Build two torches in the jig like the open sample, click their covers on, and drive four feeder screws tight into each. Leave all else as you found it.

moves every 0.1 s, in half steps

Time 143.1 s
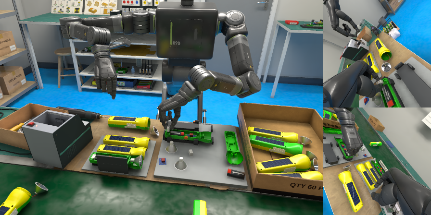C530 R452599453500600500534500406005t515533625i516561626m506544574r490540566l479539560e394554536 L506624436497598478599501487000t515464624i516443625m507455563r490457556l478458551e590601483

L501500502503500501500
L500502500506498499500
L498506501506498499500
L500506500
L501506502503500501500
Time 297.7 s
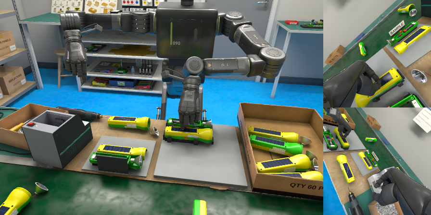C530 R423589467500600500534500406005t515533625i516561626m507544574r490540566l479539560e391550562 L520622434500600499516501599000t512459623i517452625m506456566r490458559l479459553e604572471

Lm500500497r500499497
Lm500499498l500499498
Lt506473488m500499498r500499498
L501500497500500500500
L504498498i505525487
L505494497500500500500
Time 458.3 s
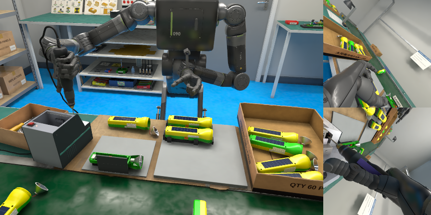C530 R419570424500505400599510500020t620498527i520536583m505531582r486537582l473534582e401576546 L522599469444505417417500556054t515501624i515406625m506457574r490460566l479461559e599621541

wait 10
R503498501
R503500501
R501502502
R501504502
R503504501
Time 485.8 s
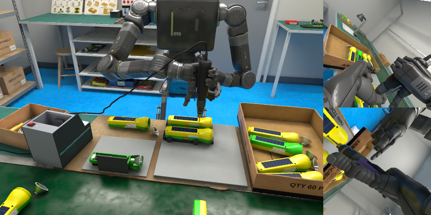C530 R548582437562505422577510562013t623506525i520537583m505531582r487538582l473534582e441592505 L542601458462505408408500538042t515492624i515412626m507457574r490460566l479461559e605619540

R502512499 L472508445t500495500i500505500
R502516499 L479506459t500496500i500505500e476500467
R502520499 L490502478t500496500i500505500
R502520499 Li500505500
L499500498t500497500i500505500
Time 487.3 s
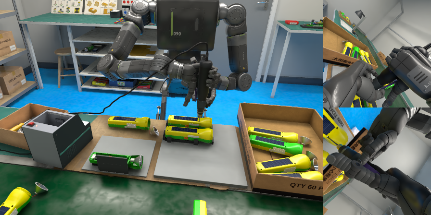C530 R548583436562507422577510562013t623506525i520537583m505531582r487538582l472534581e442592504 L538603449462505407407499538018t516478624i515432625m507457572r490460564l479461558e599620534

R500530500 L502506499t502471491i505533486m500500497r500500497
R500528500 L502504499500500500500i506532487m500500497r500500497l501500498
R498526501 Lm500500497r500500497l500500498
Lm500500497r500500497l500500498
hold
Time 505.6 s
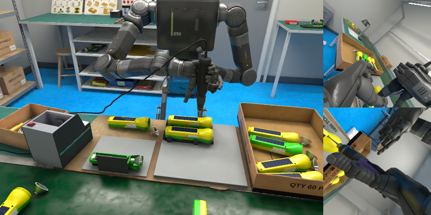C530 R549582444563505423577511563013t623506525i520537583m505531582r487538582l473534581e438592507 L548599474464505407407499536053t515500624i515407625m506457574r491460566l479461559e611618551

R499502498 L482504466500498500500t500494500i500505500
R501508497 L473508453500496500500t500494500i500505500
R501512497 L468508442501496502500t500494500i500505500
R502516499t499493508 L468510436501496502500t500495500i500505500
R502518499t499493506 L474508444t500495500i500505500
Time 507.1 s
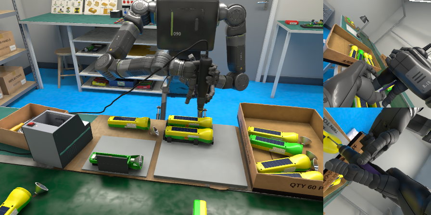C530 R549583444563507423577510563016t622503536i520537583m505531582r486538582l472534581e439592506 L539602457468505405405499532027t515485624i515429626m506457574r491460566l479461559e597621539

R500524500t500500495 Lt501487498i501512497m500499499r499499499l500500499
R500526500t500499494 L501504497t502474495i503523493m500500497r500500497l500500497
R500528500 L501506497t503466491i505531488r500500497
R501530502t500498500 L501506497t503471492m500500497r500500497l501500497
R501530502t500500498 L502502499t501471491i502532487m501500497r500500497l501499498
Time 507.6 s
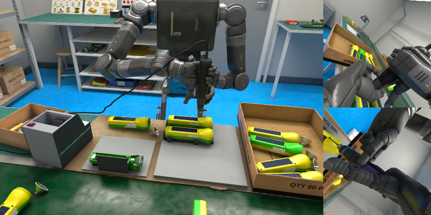C530 R549584443563507422577510563018t622501530i520537583m505531582r486538582l472534581e439592506 L539604457468506405405499532018t518478624i524433625m506457571r490460563l479461556e598621540

Rt500502495 L501496497498500501500m501500497r500500497l501499498
Lt501470490m500500497r500500497l500500498
R501522502t500503496 Lt505470490i503530488m500500497r500500497l500500498
Rt501503496
Lt507470490m500500497r500499498l500499498
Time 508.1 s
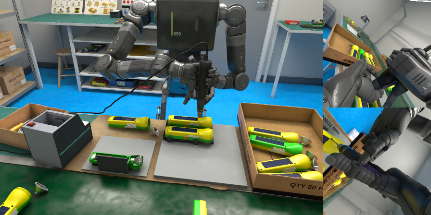C530 R549585443563507423577510563014t622505524i520537583m505531582r486538582l472534581e439593507 L539604456468505405405498532018t513479624i516433625m507457566r491460559l479460553e598621540

hold
Rt498491516
Rt495487524 Lm500499499r499499499l500499499
Rt493484524
Rt492486514 L498498496
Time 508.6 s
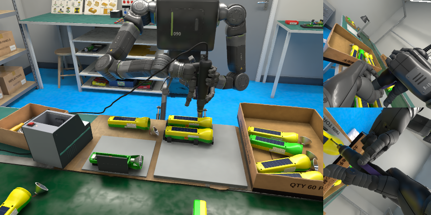C530 R549585443563507422577510563023t620496543i520537583m505531582r486538582l472534581e439593507 L539604456468505405405499532019t513479624i515433625m506456563r490459557l478458551e598621540

Rt497494500 Lm500499499r500498499
Rt500500492
hold
hold
R502512504 Lt504484497i502516496
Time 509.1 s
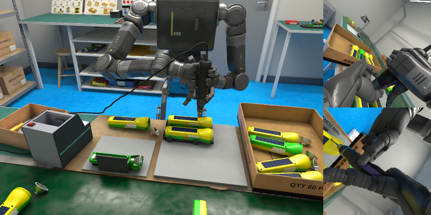C530 R549585443563508422577510563027t618492537i520537583m505531582r486538582l473534581e439592507 L539604456469505405405499531019t513479624i515433625m506455562r490457556l478458551e598621540

R500506504 L499498498t500501500i500501500
R500500504 L502498499i500499500
R498494505 L504498505t501500500i500499500
R500480504t504510493 L511496515t501498500i500499500
R497464504t503508497 L519492526i500498500
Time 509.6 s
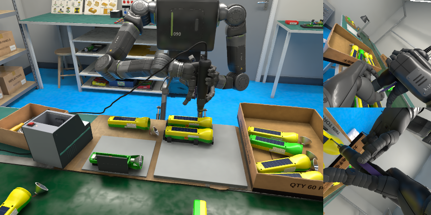C530 R549584444563506423577510563025t619494535i520537583m505531582r486538582l473534581e438593507 L539603457468505405405498532028t512486624i515431625m506455562r490457556l478458551e598621541

R483450506497504499500t502506498 L525492539t502501499i500491500m500501504r500502504l500501503
R463448511498508501500t502505497 L528492546t502507499i500486500m500502507r500501504
R419458520501514502500t502505497 L524492542t502513500i500483500m500502508r500503504l501502506e531494523
R379468528503522501500t501506497 L519492531t501514501i500484500m500500506r500501505
R354478533505526497500 L509494518m500499505l500500503
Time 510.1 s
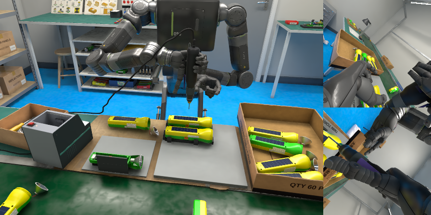C530 R534573447555505417583510555016t623503529i520537583m505531582r486538582l473534581e425587513 L546601467468505405405498532047t515497624i515411626m506457571r490460562l479460557e605620547

R361484534509526491500 L502496510t500504500r500499503l500500502
R392504529529520473500 L505492511r500500502l500500502
R427526523546516452500 L513488518i500499500r500500502
R440540513552514440500t499494505 L519482526
R432546505549518439500t499495497 L523478531
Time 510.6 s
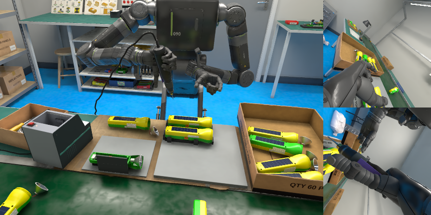C530 R507576454543514411588472538015t622505528i520537583m505531582r486538582l473534581e410589538 L547598471468505405405498532054t515501624i515406625m506456574r490460566l479460559e607619550

R409554503546524439500t499497493 L520478528l500501500
R389562504544528438500t499498493e561580639 L515484522
R373570507539534442500t500501495r500502495e572566639 L508490512
R367572509534536446500t501504498e571546623 L504496505
R368574516530538455500e566528608
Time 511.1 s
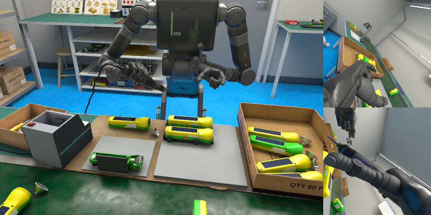C530 R479592456532526409565424501017t622502520i520537583m505531582r487538582l473534581e426607571 L550595476468505405405499532055t515501624i515406625m506456574r490460566l478461559e610619553

R370572524526538461500e559516592
R371570532523538465500e554508583
R374568537522538467500e549502572
R375566543520538473500e547498562
R375562550519538475500e542494556
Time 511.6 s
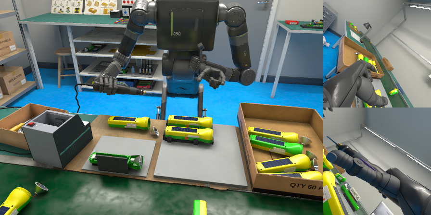C530 R445610464512536407534411470014t622505520i520537583m505531582r487539582l473534581e440609591 L550595476468505405405499532055t515501624i515406625m506456574r490460566l478461559e610619553

R377560558518538478500e538492553
R379556566517540481500e534490548
R382550573515540484500e533486546
R384544579516540486500
R388542568515538489500
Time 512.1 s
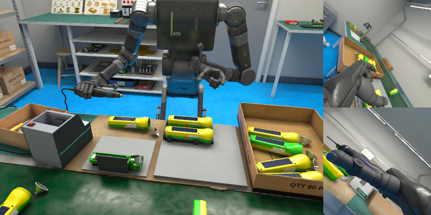C530 R413624482488547412507412452014t622505520i520537583m505531582r487539582l473534581e448607602 L550595476468505405405499532055t515501624i515406625m506456574r490460566l478461559e610618553

R392542548515536491500
R420536489510524493500
R455526428
R481520398
R491516411
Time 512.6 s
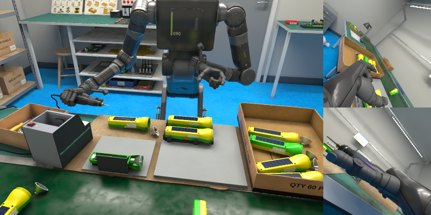C530 R395633476477552418494415447014t622505520i520537583m505531582r487539582l473534581e445611592 L550595476468505405405499532055t515501624i515406625m506456574r490460566l478461559e610618553

R496518440
R500520467
R502516486
R504506494
hold
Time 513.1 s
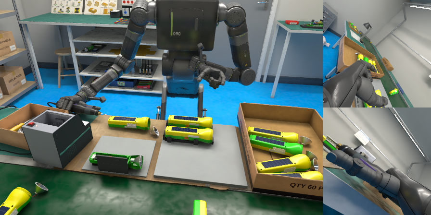C530 R394637468476553418494415447014t622505520i520537583m505531582r487539582l473534581e444614584 L550595476468505405405499532055t515501624i515406625m506456574r490460566l478461559e610618553

hold
R502496499504502498500
hold
hold
hold
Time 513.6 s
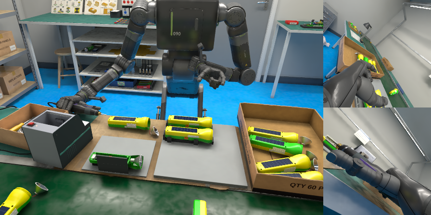C530 R394637468476553419493416447014t622505520i520537583m505531582r487539582l473534581e444614584 L550595476468505405405499532055t515501624i515406625m506456574r490460566l478461559e610618553

hold
R502498499
hold
R504498498 L504500498
hold
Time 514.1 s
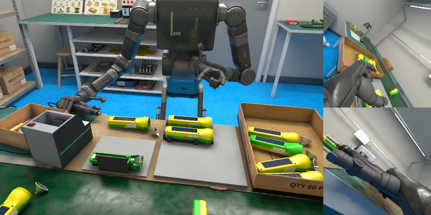C530 R394637468476553419493416447014t622505520i520537583m505531582r487539582l473534581e444614584 L550595476468505405405499532055t515501624i515406625m506456574r490460566l478461559e610618553

hold
hold
hold
hold
hold
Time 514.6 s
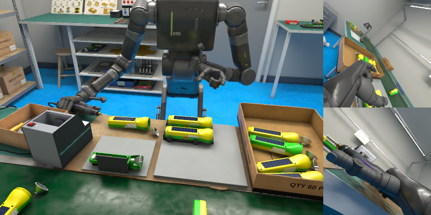C530 R395637468476553419493416447014t622505520i520537583m505531582r487539582l473534581e444614584 L551595476468505405405499532055t515501624i515406625m506456574r490460566l478461559e610618553

hold
hold
hold
hold
hold
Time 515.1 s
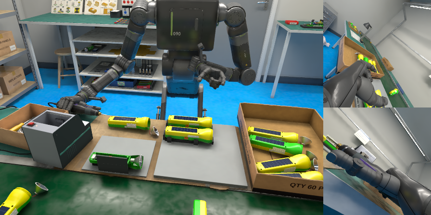C530 R395637468476553419493416447014t622505520i520537583m505531582r487539582l473534581e444614584 L551595476468505405405499532055t515501624i515406625m506456574r490460566l478461559e610618553

hold
hold
hold
hold
hold
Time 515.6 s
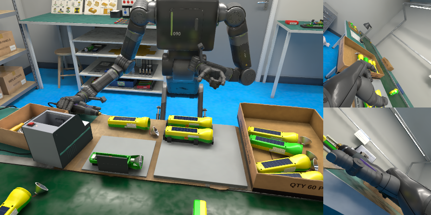C530 R395637468476553419493416447014t622505520i520537583m505531582r487539582l473534581e444614584 L551595476468505405405499532055t515501624i515406625m506456574r490460566l478461559e610618553

hold
hold
hold
hold
hold
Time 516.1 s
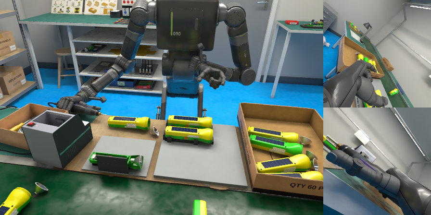C530 R395637468476553419493416447014t622505520i520537583m505531582r487539582l473534581e444614584 L551595476468505405405499532055t515501624i515406625m506456574r490460566l478461559e610618553

hold
hold
hold
hold
hold
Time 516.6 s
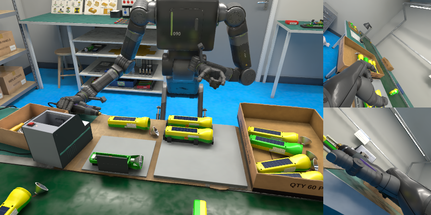C530 R395637468476553419493416447014t622505520i520537583m505531582r487539582l473534581e444614584 L551595476468505405405499532055t515501624i515406625m506456574r490460566l478461559e610618553

hold
hold
hold
hold
hold
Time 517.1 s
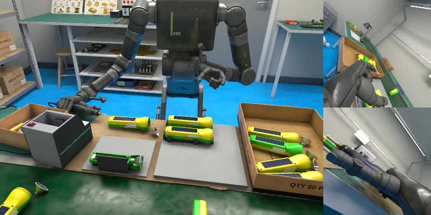C530 R395637468476553419493416447014t622505520i520537583m505531582r487539582l473534581e444614584 L551595476468505405405499532055t515501624i515406625m506456574r490460566l478461559e610618553

hold
hold
hold
hold
hold
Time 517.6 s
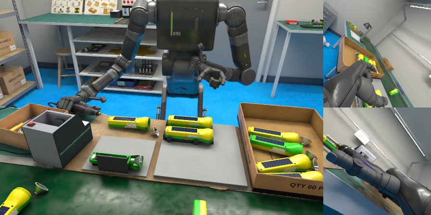C530 R395637468476553419493416447014t622505520i520537583m505531582r487539582l473534581e444614584 L551595476468505405405499532055t515501624i515406625m506456574r490460566l478461559e610618553

hold
hold
hold
hold
R501496497498500501500
R498494496489504505500
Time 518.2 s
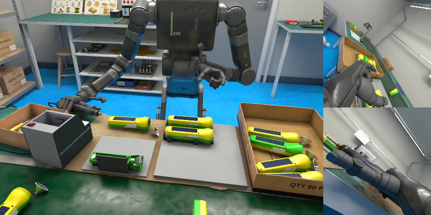C530 R395637468476552418493415447014t622505520i520537583m505531582r487539582l473534581e444614583 L551595476468505405405499532055t515501624i515406625m506456574r490460566l478461559e610618553

R497496495485508509500
R501502493488506508500
R501506493
R500506496
R498506496
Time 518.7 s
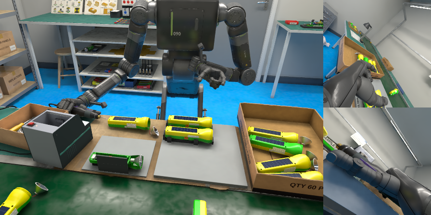C530 R394638466470544415496411455014t622505520i520537583m505531582r487539582l473534581e450618577 L551595476468505405405499532055t515501624i515406625m506456574r490460566l478461559e610618553

R501504497
R504506498
R504506498
R502506499
Rt499494515
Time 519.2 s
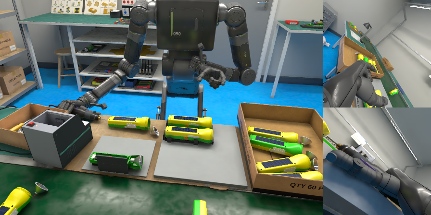C530 R394640466470544415496411456014t622505520i520537583m505532582r487539582l473534581e451618576 L551595476468505405405498532055t515501624i515406625m506456574r490460566l478461559e610618553

R502496499t497491524
Rt496491525
Rt497494520
Rt499499508
Rt501503496l499498495
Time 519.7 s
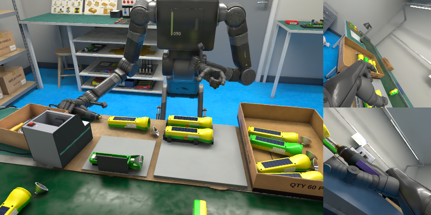C530 R394640467472545415496411455019t621500535i520537583m505532583r487539582l473534582e450617578 L551595476468505405405499532055t515501624i515406625m506456574r490460566l478461559e610618553

hold
Rt500499499i500499503m500500506r500501503l500501504
R499496494t499498500i500499505m500506512r502502508l500506508
Rt499499496i500498504m500507513r502504508l499509509
Rt500501495i501498504m500508513r502504508l497510509
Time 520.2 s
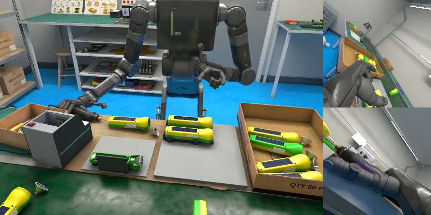C530 R394639467471544415497411455020t621501528i520536588m505536592r489541590l473540589e450618577 L551595476468505405405498532055t515501624i515406625m506456574r490460566l478461559e610618553

Rt500502496i500498504m500506510r501501506
Rt501504496i500498504m500499505r500498504l500499503
Rt501506497i499500505m500495502r500497504l501496501
R501506497500502500500t500498508i499502507m500495502
R501508497t500495512i500504508r500499501l501498501
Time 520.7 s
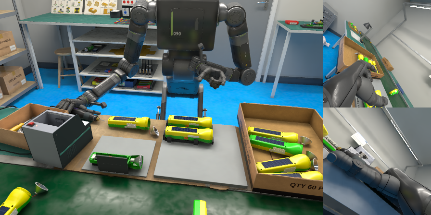C530 R394638466471544415496411455015t622506523i520534593m505537602r489540598l473542596e450618577 L551595476468505405405498532055t515501624i515406625m506456574r490460566l478461559e610618553

Rt499494511i500505509m500498502
Rt499494508i501505508m500497503
Rt497491506i500501505m500495502
Rt497494504i500499504m501495501
Rt498496503i500499503
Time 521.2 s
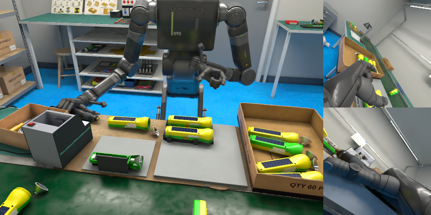C530 R394638467471544415496411455023t621499529i520539604m505534604r489540598l473542597e449617578 L551595476468505405405498532055t515501624i515406625m506456574r490460566l478461559e610618553

R500514496t501504496m501498500
R500510496t503507498m500500499
R501502497t503509499i500499500m499501499
R503490496t502509499m498502499
R502476499t501506502m499503500
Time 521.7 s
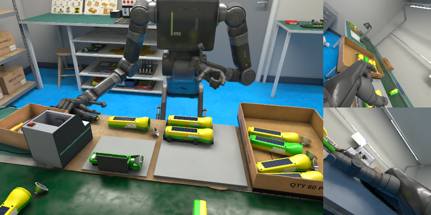C530 R394637466471544415496411455014t623507525i520538606m505535602r489540598l473542597e449617578 L551595476468505405405499532055t515501624i515406625m506456574r490460566l478461559e610619553

R504460503t499499506m500501500
R503450507t499493506i500499500r500498502l500499500
R503444516t499492504i500498501r501497503
R503442525r501497503l500499501
R506440541
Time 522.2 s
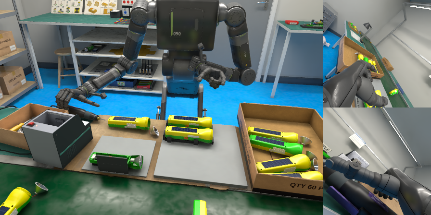C530 R394625470470544415496411455017t623504533i520536607m505536603r490537601l473541597e448614586 L551595476468505405405499532055t515501624i515406625m506456574r490460566l478461559e610618553

R510444555r500499501
R512454563t499496498
R509466562
R508478545
R506490526
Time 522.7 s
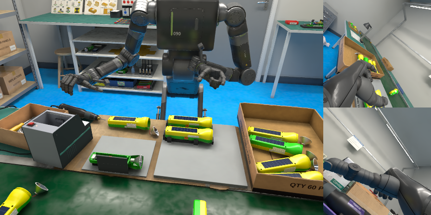C530 R396615484470544415496411455020t622501531i520536607m505536602r490536602l473540598e449608601 L551595476468505405405499532055t515501624i515406625m506456574r490460566l478461559e610618553

R503496512
hold
hold
R501498497
hold
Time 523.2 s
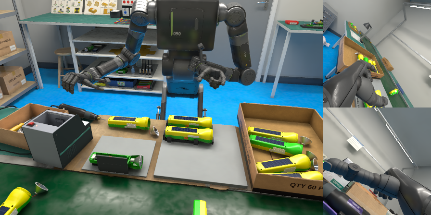C530 R396614486470544415496411455020t622500531i520536607m505536602r490536602l473540598e450607603 L551595476468505405405499532055t515501624i515406625m506456574r490460566l478461559e610618553

hold
hold
hold
hold
hold
Ri500503505m500507509r499508508l497509506
